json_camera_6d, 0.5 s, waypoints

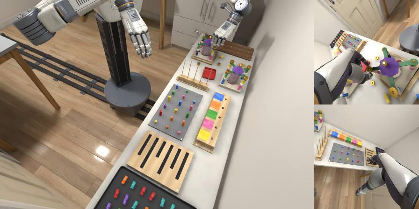R -69 -242 696, -4 58 81, 61 66 -44, 96, tips 15 -12 123, 21 106 124, 4 106 125, -13 107 122, -28 104 102. L 343 -348 995, -4 58 81, 79 -48 38, 15, tips 15 -26 124, 15 -68 126, 6 -44 74, -10 -40 66, -21 -39 59. Base. Camera 1517, 4 -58 -81
{"right": {"position": [-0.069, -0.242, 0.696], "rotation": [0.794, -0.477, 0.376, 0.607, 0.659, -0.444], "gripper": 0.096, "thumb": [0.015, -0.012, 0.123], "index": [0.021, 0.106, 0.124], "middle": [0.004, 0.106, 0.125], "ring": [-0.013, 0.107, 0.122], "little": [-0.028, 0.104, 0.102]}, "left": {"position": [0.343, -0.348, 0.995], "rotation": [-0.611, -0.657, 0.441, 0.791, -0.482, 0.378], "gripper": 0.015, "thumb": [0.015, -0.026, 0.124], "index": [0.015, -0.068, 0.126], "middle": [0.006, -0.044, 0.074], "ring": [-0.010, -0.040, 0.066], "little": [-0.021, -0.039, 0.059]}, "base": [0.000, 0.000, 0.000]}

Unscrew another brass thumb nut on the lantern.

{"right": {"position": [-0.069, -0.242, 0.696], "rotation": [0.794, -0.478, 0.376, 0.607, 0.659, -0.443], "gripper": 0.096, "thumb": [0.015, -0.012, 0.123], "index": [0.021, 0.106, 0.124], "middle": [0.004, 0.106, 0.125], "ring": [-0.013, 0.107, 0.122], "little": [-0.028, 0.104, 0.102]}, "left": {"position": [0.342, -0.345, 0.997], "rotation": [0.436, -0.721, 0.538, 0.899, 0.374, -0.228], "gripper": 0.015, "thumb": [0.015, -0.026, 0.124], "index": [0.015, -0.068, 0.126], "middle": [0.006, -0.043, 0.074], "ring": [-0.010, -0.040, 0.065], "little": [-0.021, -0.039, 0.058]}, "base": [0.000, 0.000, 0.000]}
